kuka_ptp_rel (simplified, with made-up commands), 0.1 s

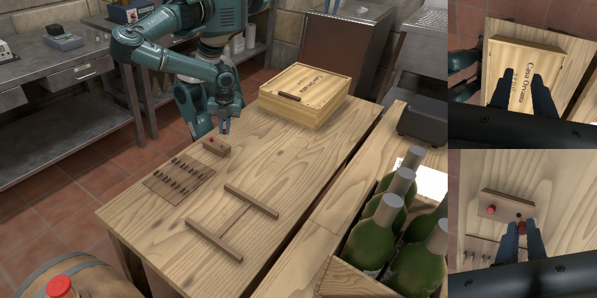R joints 92 76 -118 125 -105 69 111, 330 -321 900, 0 0 -100, 86 51 0, 13. L joints 106 76 -79 114 -75 113 131, 358 359 1167, -1 0 -100, 100 -1 -1, 26. Torso joints 451. Base. Camera 891 -1002 1537, -49 60 -63, 77 64 0

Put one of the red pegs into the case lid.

R: PTP_REL {A1 2.50, A2 -4.54, A3 -0.34, A4 -0.25, A5 2.33, A6 0.69, A7 3.53}
R: GRIP(0.0)
L: PTP_REL {A1 0.53, A2 -0.41, A3 0.30, A4 -0.49, A5 0.42, A6 0.73, A7 0.13}
SET_torso({t1 -5.1})
